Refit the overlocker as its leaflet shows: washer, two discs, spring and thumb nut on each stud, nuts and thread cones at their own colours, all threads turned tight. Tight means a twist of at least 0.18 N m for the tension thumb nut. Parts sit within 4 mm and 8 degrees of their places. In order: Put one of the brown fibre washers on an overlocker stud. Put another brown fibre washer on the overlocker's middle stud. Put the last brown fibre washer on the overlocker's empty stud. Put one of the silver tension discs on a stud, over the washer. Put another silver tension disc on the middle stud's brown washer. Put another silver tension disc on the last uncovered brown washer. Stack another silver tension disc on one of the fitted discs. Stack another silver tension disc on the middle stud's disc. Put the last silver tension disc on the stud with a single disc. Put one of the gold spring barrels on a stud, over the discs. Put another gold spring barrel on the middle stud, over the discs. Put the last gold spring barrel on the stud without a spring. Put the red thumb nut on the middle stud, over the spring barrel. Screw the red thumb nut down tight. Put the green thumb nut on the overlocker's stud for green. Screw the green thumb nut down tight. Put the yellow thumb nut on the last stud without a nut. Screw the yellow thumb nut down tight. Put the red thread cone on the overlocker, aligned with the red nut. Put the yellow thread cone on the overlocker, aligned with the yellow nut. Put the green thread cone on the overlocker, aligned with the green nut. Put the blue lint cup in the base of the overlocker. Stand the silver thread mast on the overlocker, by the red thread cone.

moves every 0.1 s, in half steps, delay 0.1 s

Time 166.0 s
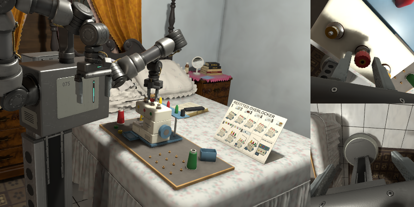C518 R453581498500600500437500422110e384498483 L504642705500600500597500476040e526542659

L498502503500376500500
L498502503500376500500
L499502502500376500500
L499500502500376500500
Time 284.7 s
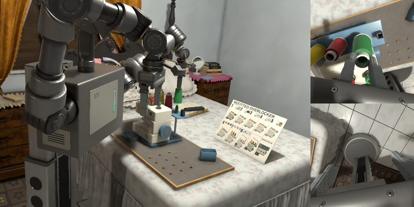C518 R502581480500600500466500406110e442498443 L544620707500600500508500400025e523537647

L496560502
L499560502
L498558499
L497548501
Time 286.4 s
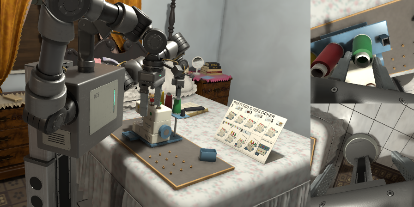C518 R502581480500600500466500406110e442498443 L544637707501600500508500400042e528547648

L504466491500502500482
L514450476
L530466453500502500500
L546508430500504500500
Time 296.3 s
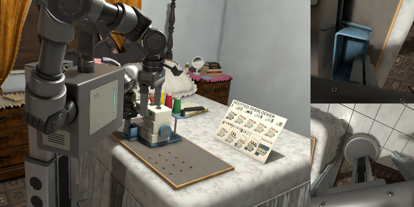C518 R502581480500600500466500406110e441499443 L467694702500600500418500443001e499578680

hold
L497508501
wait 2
L499502502500500500522
hold
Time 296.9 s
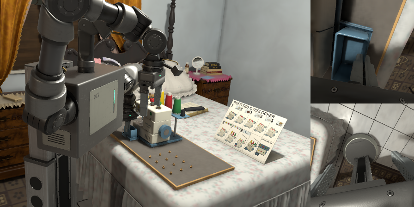C518 R502581480500600500466500406110e441499443 L467696702500600500418500443001e498580681

hold
hold
L497502501
hold
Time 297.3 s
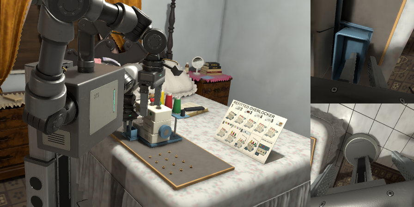C518 R502581480500600500466500406110e441499443 L467696702500600500418500443023e498580681

L497488501
L499462502
L499432502
L497410501
L497398501
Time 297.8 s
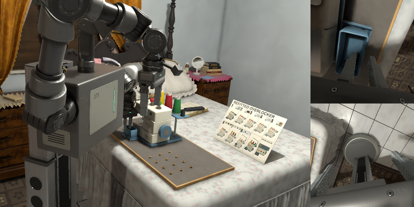C518 R502581480500600500466500406110e441499443 L467687702500600500418500443023e502573678

L496394502
L498394503e534434465
L498392503e530432463
L499392502
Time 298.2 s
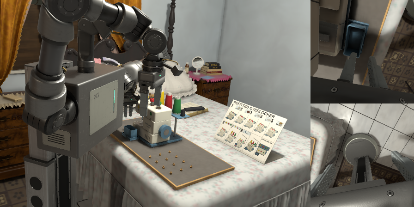C518 R502581480500600500466500406110e441499443 L467668702499600500418500443023e507565674

L497392501
L497394501
L499394502e512426457
L498406503e503420456
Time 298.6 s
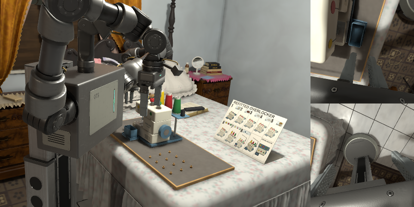C518 R502581480500600500466500406110e441499443 L467645702500600500418500443023e510554668

L496426502e503434461
L494452501
hold
hold
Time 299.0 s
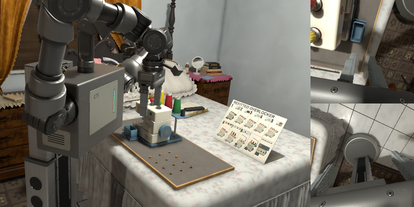C518 R501581480500600500466500406110e441499443 L467630702500600500418500443023e508542663

hold
L498502503
hold
B500500493
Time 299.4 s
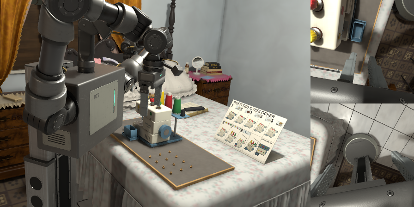C518 R502581480500600500466500406110e441499443 L467629702500600500418500443023e508542663

B500500481
R497502501 B500500467
L500500500 B500500455
R497502498 B500500444
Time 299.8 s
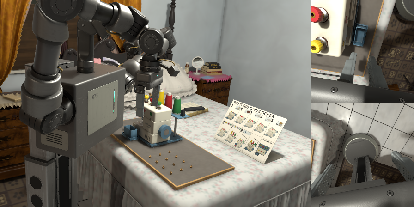C518 R498581475500600500460500408110e433499442 L478629699500600500414500448023e518542655

L500500500500502500500 B500500435
R494502501 B500500427
B501500424
B501500423
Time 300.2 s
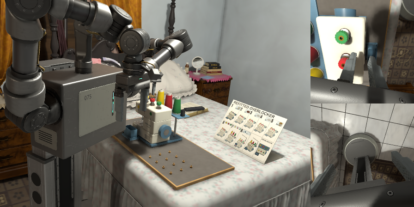C518 R483581461500600500442500418110e413499442 L509629685500600500406500467023e541542633

B500500425
B500500428
R495500504 B500500436
B500500445
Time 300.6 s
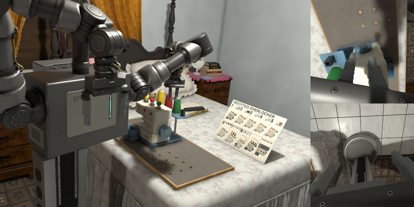C518 R468581451500600500428500431110e397499445 L536629665499600500401499486023e555542612

B500500456
L497502505 B500500468
B500500481
R501500506
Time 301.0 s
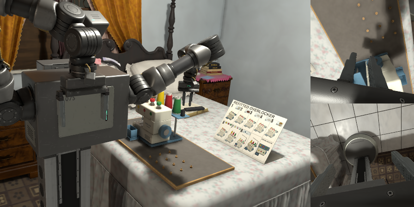C518 R454581445500600500418500442110e383499450 L553629647499600500400499501023e564542592

L497502508500498500500
hold
hold
hold
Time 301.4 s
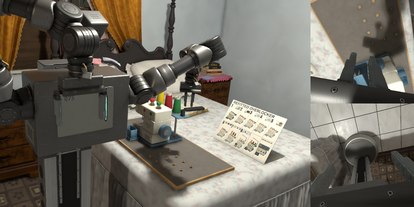C518 R454581446500600500418500443110e384499450 L554629647499600500400499500023e564542592

L497500501
R498502503
hold
hold
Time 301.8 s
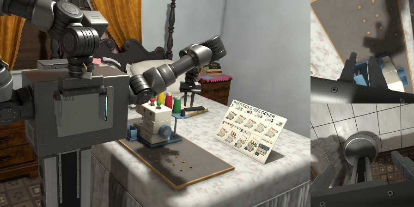C518 R454581445500600500418500443110e384499450 L553629647499600500400499500023e564542592

R498502503
hold
B499500500
B493500500
L498502503 B484500499
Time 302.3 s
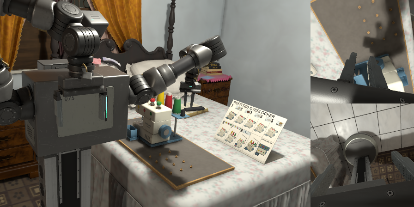C518 R454581446500600500418500442110e384499450 L553629647499600500400499500023e564542592

B474500499
B465500498
B457500498
B449500497
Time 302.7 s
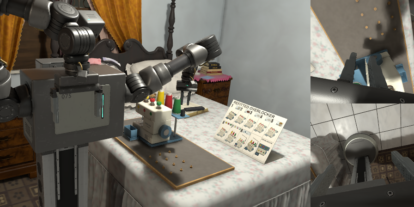C518 R447581456500600500418500443110e375499463 L547629657499600500400499501023e556542604

B444500497
B439500497
B434500497
B430500498
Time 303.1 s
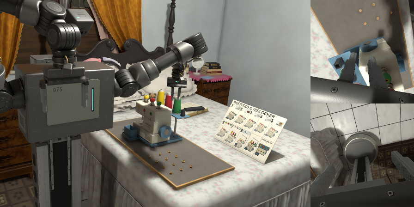C518 R434581473500600500418500443110e363499478 L535629673499600500400499501023e546542618

B429500497
B430500497
B433500497
B436500497
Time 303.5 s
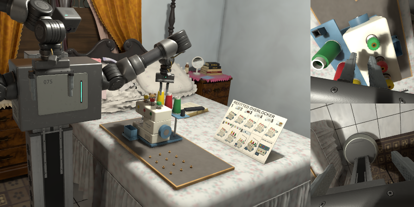C518 R414581502500600500417500444110e341499510 L516629701499600500400499502023e525542648

B440500497
B446500498
B450500498
B459500499
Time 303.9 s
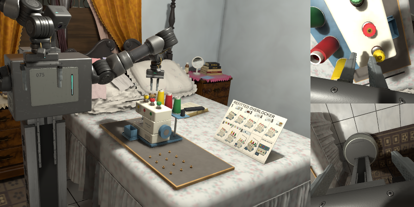C518 R400580521500600499417500444110e331499525 L504629720500600500400500503023e515542662

B468500498
B478500499
B486500499
B495500502
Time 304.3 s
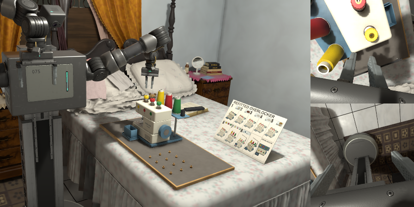C518 R392581532500600500417500445110e323499538 L497629731499600500400499503023e507542673

B500500511
B501500525
L502502497 B500500540
L497504505 B500500552
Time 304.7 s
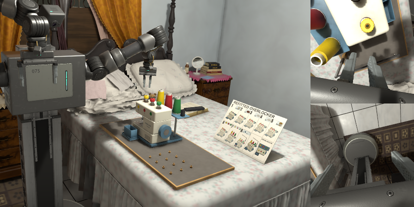C518 R396581534500600500419500441110e329499535 L491629737499600500400499498023e503542682

R499498509 B500500562
R499500504 L497504505 B500500568
B500500573
B501500574
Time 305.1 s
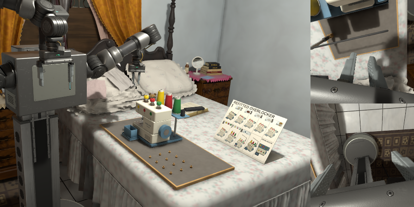C518 R410581541500600500430500429110e342499532 L471629757499600500402499482023e494542702

B501500571
B500500564
B500500555
B500500545
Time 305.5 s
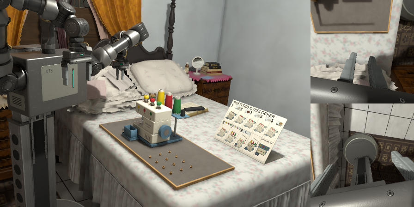C518 R428581554500600500448500415110e367499529 L438629778499600500408499460023e470542732

B500500531
L502500497 B500500516
R498504496 L505500496
hold
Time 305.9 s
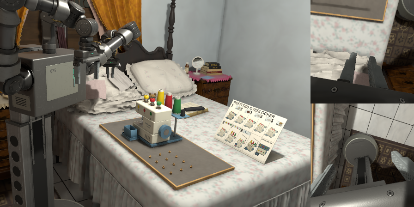C518 R434581559500600500455500411110e372499530 L426629784500600500412499453023e464542738

hold
hold
hold
L526508498500486500504
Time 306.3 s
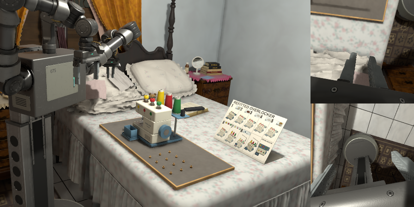C518 R434581559500600500455500411110e372499529 L426629783499600500412499453023e464542738

L553514493500470500500
L582520490500454500500
L597522489500444500500
L607524489500440500500
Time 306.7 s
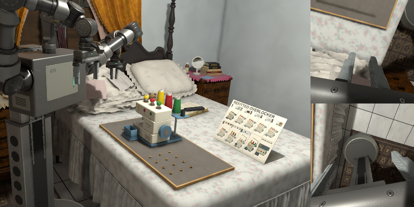C518 R433581559500600500455500411110e372499529 L435631782499600500421499438027e468541734

L607526489500440500500
L608526487500438500500
L608524487501438498500
L606524487501438498500e511490476
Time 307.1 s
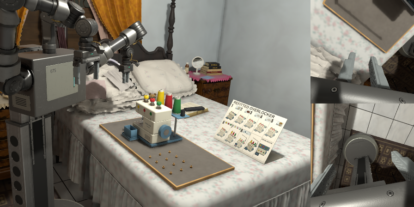C518 R433581559500600500455500411110e372499529 L457636780499600499454499411027e474540726

L606526487501438498500e508492481
L604526489500438500500
L607526489500438500500
L606524490503440499500
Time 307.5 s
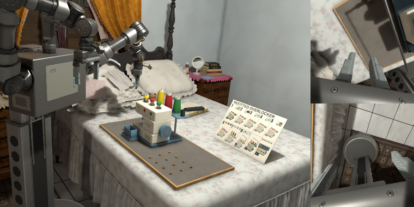C518 R433581559500600500455500411110e372499529 L479641778500600499495499400027e476540723

L604526489503440499500
L606524487501440498500
L600526489501442498500
L575530493501456498500
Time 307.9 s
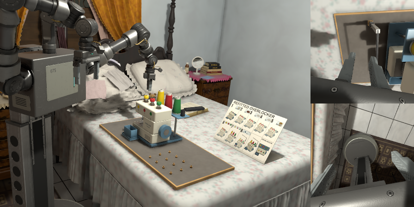C518 R434581559500600500455500411110e372499529 L503646775500600500541500409027e479545724

L547532496500472500500
L521524497
L506510499501496498500
hold
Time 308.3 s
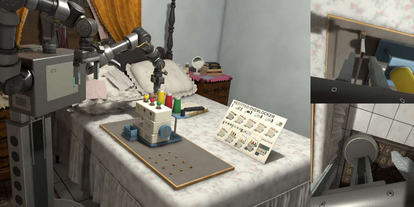C518 R434581559500600500455500411110e372499529 L512651775499600500557500418027e480549726

hold
hold
L500520500498502499500
L500540500
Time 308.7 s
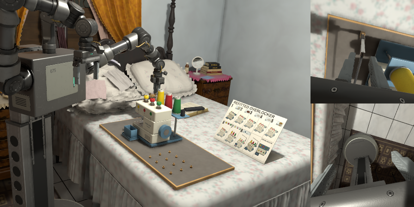C518 R433581559500600500455500411110e372499529 L511651775500600501557500418027e480549725

L498558499499502502500
L500562500
L500552500
L500536500
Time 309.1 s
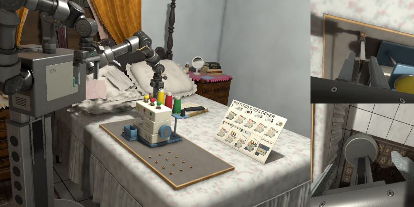C518 R434581559500600500455500411110e372499529 L511662775500600500556500417027e482558728

L498520499
hold
hold
L500502500500500500472
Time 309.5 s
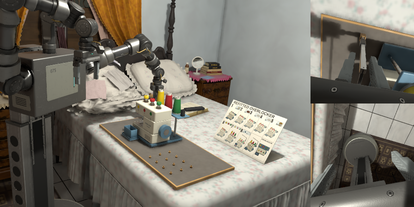C518 R433581559500600500455500411110e372499529 L511666775500600500556500417027e483559728

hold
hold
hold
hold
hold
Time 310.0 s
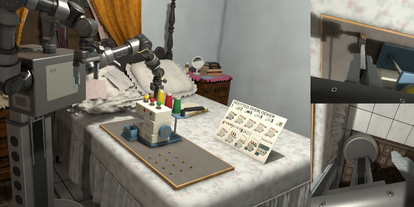C518 R434581559500600500455500411110e372499529 L511666775500600500556500417009e483560728

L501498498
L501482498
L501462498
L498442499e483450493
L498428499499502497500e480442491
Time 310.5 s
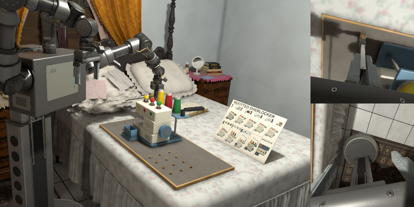C518 R434581559500600500455500411110e372499529 L511662775499600500556500417009e482557727

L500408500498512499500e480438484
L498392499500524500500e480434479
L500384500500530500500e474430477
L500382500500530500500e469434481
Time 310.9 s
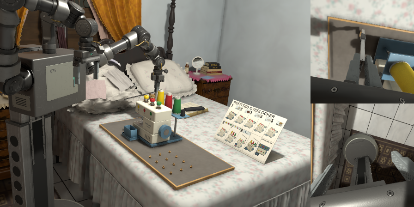C518 R434581559500600500455500411110e372499529 L511641775501600500547499411007e477542723

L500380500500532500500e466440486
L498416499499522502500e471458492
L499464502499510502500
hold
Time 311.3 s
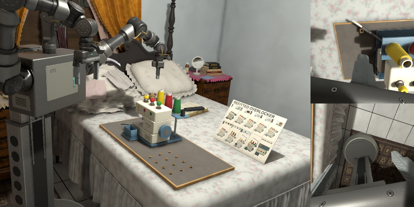C518 R433581559500600500455500411110e372499529 L511621774501600500531499405000e473534721

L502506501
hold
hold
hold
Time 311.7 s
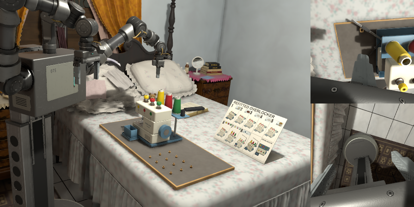C518 R434581559500600500455500411110e372499529 L511621775500600499530499405000e472533722

hold
hold
R500506500 L500506500
R500516500e496512502 L500516500e498512499
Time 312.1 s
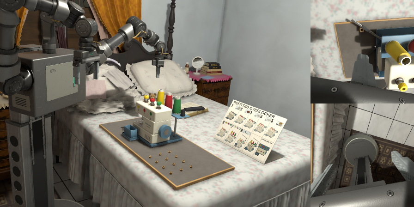C518 R434581559500600500455500411110e372499529 L511621775500600499530499405000e472533722

R498532499e496530502 L498530499e497528501
R498548499e499544502 L498546499e497542501
R500556500e501548498 L500556500e500546500
R502556501e503546499 L502558501e502548501
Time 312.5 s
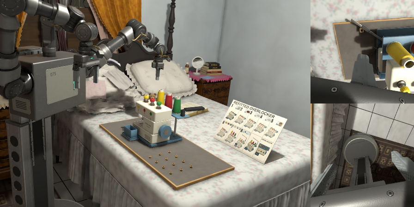C518 R433586559500600500455500411110e372505529 L511626774500600499530499405000e472539722

R500552500e500544500 L500554500e500546500
R500548500e499544502 L500546500e498542499
R498548499e496544502 L498544499e498542499
R498546499e496544502 L498544499e498542499
